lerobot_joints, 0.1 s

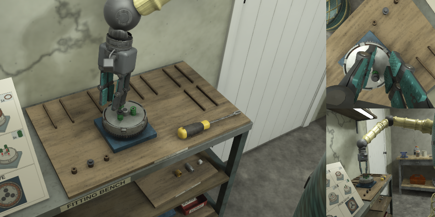R joints 111 22 51 99 118 50 127, 727 10 148, -7 19 -98, 93 36 1, 26. Torso joints 740. Base. Camera 105 406 747, 56 -52 -65, -64 -77 6
{"j1.pos": 110.9, "j2.pos": 22.4, "j3.pos": 50.7, "j4.pos": 99.3, "j5.pos": 117.8, "j6.pos": 49.7, "j7.pos": 127.3, "grip.pos": 23, "t1.pos": 739.9, "forward.pos": 0.0, "left.pos": 0.0, "turn_left.pos": 0.0}

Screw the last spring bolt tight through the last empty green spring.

{"j1.pos": 108.9, "j2.pos": 19.6, "j3.pos": 52.7, "j4.pos": 98.5, "j5.pos": 116.7, "j6.pos": 52.5, "j7.pos": 117.0, "grip.pos": 23, "t1.pos": 739.9, "forward.pos": -0.1, "left.pos": 0.0, "turn_left.pos": 0.0}
